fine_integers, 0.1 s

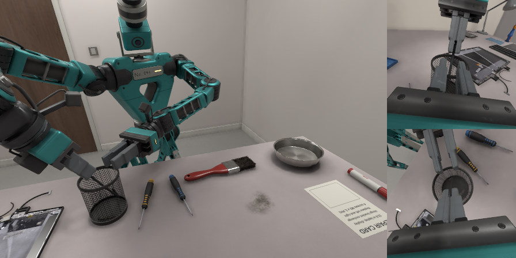R 433 -421 135, -11 46 -88, 98 19 -2, 5. L 419 -358 120, 25 -96 -8, -97 -26 0, 21. Camera 846 -504 369, -64 65 -41, 73 68 -7
43280,-42099,13464,-17325,-20944,-4150,456,41941,-35763,11991,14669,-11281,13480,2073

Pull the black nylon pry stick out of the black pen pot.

43055,-42096,13336,-17829,-20582,-4288,0,41964,-35788,11812,14706,-11305,13440,2069
